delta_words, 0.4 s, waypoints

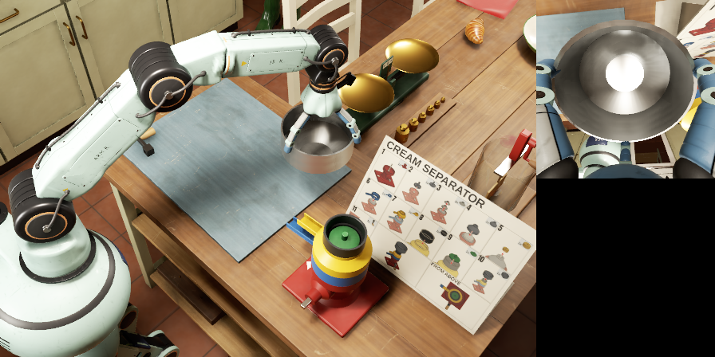R 117 1019 949, 1 100 0, 16 0 -99, 142, tips 0 -95 137, 82 47 138, -83 48 137. Base. Camera 1303, 0 78 62, 100 0 0

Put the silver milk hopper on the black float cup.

R right 13 up 59 near 77 tipaway 0t500520508i468484511m531483511 B500500499
